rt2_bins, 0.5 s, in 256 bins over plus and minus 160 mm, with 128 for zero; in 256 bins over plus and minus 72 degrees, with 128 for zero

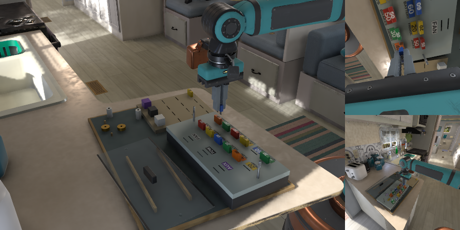R 636 -304 119, -1 0 -100, 94 -35 0, 7. Camera 1342 208 608, -61 -60 -51, -69 73 -3

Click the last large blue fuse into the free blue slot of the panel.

0 156 211 129 127 127 131 254
